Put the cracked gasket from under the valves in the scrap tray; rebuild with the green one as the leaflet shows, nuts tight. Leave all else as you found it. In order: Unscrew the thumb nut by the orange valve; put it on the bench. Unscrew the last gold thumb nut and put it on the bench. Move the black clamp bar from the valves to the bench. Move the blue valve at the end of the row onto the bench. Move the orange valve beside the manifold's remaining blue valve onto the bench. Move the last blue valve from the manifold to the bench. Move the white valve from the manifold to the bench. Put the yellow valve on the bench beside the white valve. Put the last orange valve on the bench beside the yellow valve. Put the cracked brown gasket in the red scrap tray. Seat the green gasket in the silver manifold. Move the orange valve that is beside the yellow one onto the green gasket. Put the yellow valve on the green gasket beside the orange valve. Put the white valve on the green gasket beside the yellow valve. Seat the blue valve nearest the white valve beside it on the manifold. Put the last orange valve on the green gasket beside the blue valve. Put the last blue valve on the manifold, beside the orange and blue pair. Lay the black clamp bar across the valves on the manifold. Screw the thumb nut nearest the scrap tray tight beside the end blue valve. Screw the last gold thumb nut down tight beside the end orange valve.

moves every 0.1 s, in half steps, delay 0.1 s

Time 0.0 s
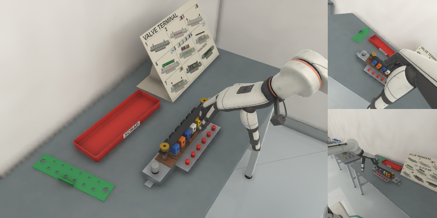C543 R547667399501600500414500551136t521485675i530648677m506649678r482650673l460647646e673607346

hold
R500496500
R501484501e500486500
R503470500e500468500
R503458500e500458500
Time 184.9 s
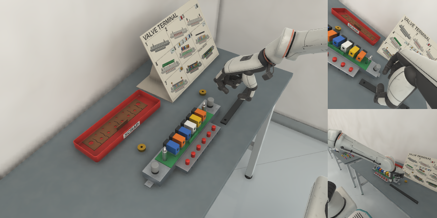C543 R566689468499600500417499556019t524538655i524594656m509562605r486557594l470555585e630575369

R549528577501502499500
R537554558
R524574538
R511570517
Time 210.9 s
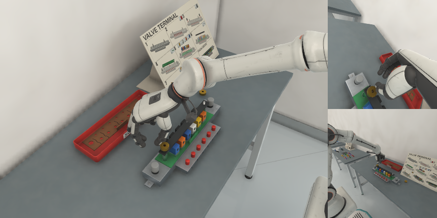C543 R492688413500600499400500508024t522549674i534594678m509595678r486557594l470555584e607580371

R533502462t501487503
R508502449t506488503
R481502455t509495502
R461500473t508501500
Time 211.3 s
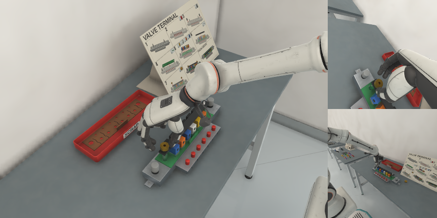C543 R498689408499600500400499508041t515533677i534594678m509595678r486557594l470555584e612577367

R453498500t506506499
R457498524t502508499
R480498543t499509499
R506498554t495507499
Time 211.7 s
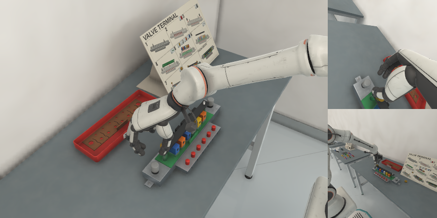C543 R489689406501600499400501508040t528533677i534594678m509595678r486557594l470555584e606580368

R535498544t492502499
R553500522t491497500
R554500491t494492502
R544502468t498488503
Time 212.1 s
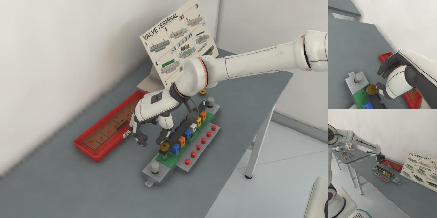C543 R493688414500600500400500508025t520548674i534594678m509595678r486557594l470555584e608579370

R519502455t503488503
R495502450t508492502
R469500463t509499501
R457500486t508504500
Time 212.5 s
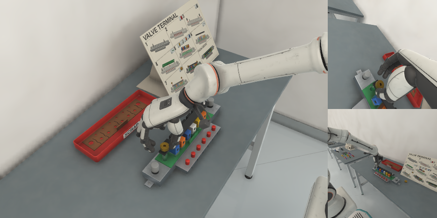C543 R497689406500600500400500507043t516531678i534594678m509595678r486557594l470555584e612577367

R456500514t504508499
R465498535t501510498
R492496548t497510498
R522496550t493505499
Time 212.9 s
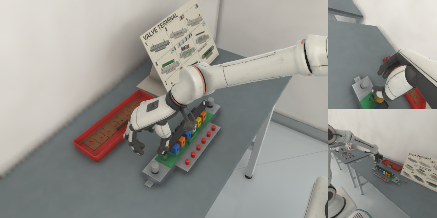C543 R488689407501600499400501508037t529536677i534594678m509595678r486557594l470555584e605580369

R544498533t492500500
R556500508t492494501
R557500480t495490502
R550502462t500487502
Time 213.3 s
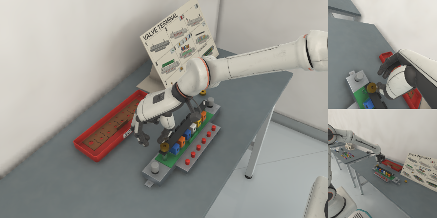C543 R494688414499600500400500508024t519549674i534594678m509595678r486557594l470555584e609579370

R532504467t505489502
Rt505495501
Rt503501500
hold
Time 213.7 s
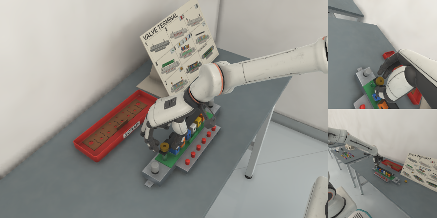C543 R501689408499600500400499508038t520535677i534594678m509595678r486557594l470555584e614577366

R503498500t501505500i500497500m500497500
Rt500505500i500495500m500495500
Ri500495500m500495500
Rt500504500i500495500m500495500
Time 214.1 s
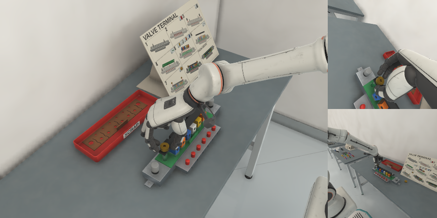C543 R501689408500600500400500508031t521539677i534592678m509592678r486557594l470555584e614577366

Rt500504500i500495500m500495500
Rt500504500i500495500m500495500
Rt500501500i499500500m500499500
Rt501510497i499494498m500495497r500500498l501500499
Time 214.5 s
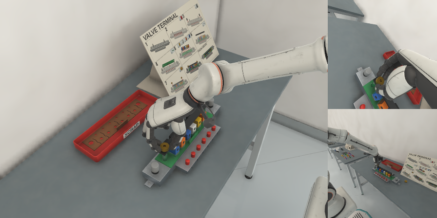C543 R501689408500600500400500508023t521543677i534587679m509587679r486557594l470555584e614577366

Rt502522493i498489496m500490495r500500496l501501496
Rt503530489i497484494m499485493r500500496
R503498500500502500500r500500496l501501496
R503496500500512500500i497484495r500500496l501501496
R503496500500522500500r500500496
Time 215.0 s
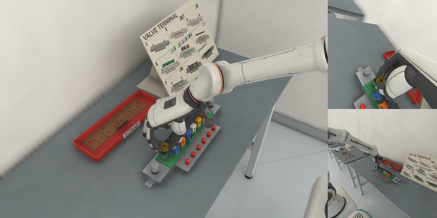C543 R501689408500600499400500508018t521546676i534586678m508585677r486557589l470556580e614577366

R503498500500528500500r499501496l500501497
R501498499500532500500r499501496l500501497
R501496499501530499500
R501498499501528499500r500501496l500501497
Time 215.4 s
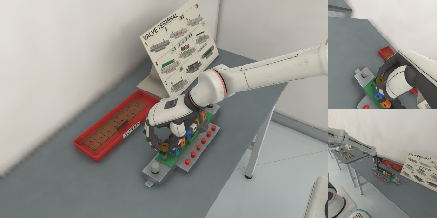C543 R501689408500600499404500528018t522546676i534586678m508585677r486558584l470558576e616576364

R501498499501528501500
R501496499500528500500
R501498499501528499500t502528490r500502499l500501499
R501498499501532499500
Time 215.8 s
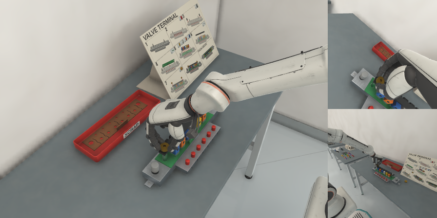C543 R501689408499600499412500548018t521546676i534585678m508586677r486558581l469559573e617576362

R501498499500536500500
R501498499500544500500r499502499
R501498499501556499500
R501498499501566499500
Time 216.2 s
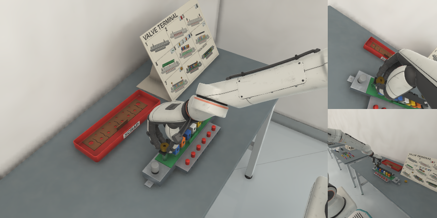C543 R501689408499600499428500570018t521546676i534585678m508586677r486560580l469560573e615576361

R501498499500576497500
R501498499500586497500
R500500500500592497500
R501500499500594497500
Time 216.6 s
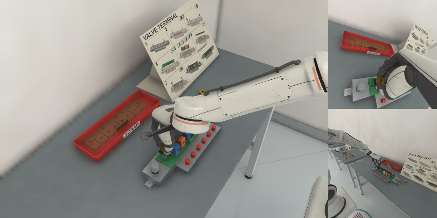C543 R501689408499600500477500597018t520546676i534585678m508586677r486561580l469560573e605579360

R501500499499598499500
R503500500497600497500t508528491m500484494
R504500499497602497500
R504502499497604497500t513528490i497487495m499482492
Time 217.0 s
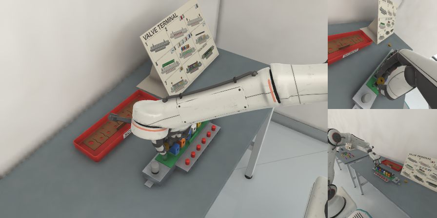C543 R500689409498600501547500588018t514546675i534583678m509588678r485561580l469560573e586589362

R504502499496596498500t516529490i497489495
R503504497494580500500
R506502495494556500500
R506502495496526498500t516527491m499481492
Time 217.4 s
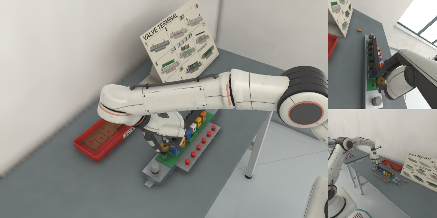C543 R500689409499600502593500538016t514548675i534582677m509588679r485561580l469560573e570603369

R505502493497508500500
Rt518528490m499481491
hold
Rt510514496i498495498m499490496
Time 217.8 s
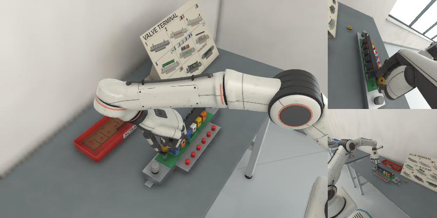C543 R500689409500600502596500528017t514547675i534581676m509588678r485561580l469560573e569606370

Rt499500500i500499500m500500501
Rt500499500i500501500m500501500
Rt500499500i500502500m500501500
Rt501498500i499503500m500502499
Rt501498500i499503500m500502500
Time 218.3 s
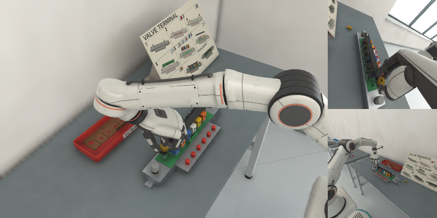C543 R500689409500600501596500527021t512545675i535584677m509590679r485561580l469560573e569606370

Rt504491500i500510500m500507499r500497504l501497503
Rt506491501i499513500m500507499r501496505l500498504
Rt506493501i499513500r500498509l501497508
Rt504497501i499505501r500499506l500499505
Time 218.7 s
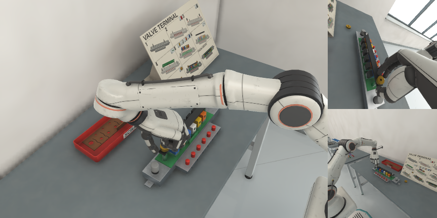C543 R500689408500600501596500527039t518537676i534597677m509597678r486558584l469557576e569606370

R503496500500492500500i500500501
R503492500500476500500t502499500r500500503l501500502
R504484499500458500500t501500500i500498500r500500503l501500502
R504476499500442500500i500499500r500500503l501500502
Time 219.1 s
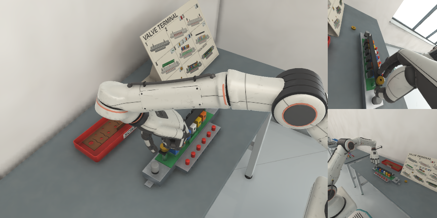C543 R500689408500600501592500539043t521535676i534599678m509598678r486557590l469556581e570604369

R508472509500434500500r500500503l500500502
R515472525500432500500l500500502
R526478552501436501500
R538488579501448501500l501499501
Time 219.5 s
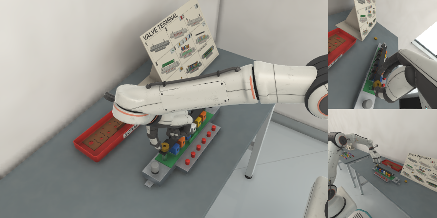C543 R502684412500600500563500578042t521535676i534598678m509598678r486557593l469556584e581593364

R546494597501456501500
R548496602501458501500
R548496602503458500500
R548496602503458500500
